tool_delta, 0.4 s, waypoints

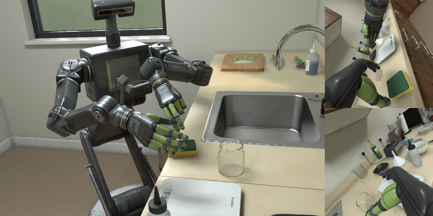R 15 409 833, 92 34 18, 20 -1 -98, 96, tips 15 -12 123, 21 106 124, 4 106 125, -13 107 122, -28 104 102. L 16 468 1003, 41 90 -17, -9 22 97, 85, tips 15 3 124, 24 -97 126, 6 -96 125, -10 -40 66, -21 -39 60. Camera 572, -3 38 93, 100 7 0

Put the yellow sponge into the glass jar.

R501498500500500500500 L519503547488469519501t500500500i500500500m500501500r500500500l500500500
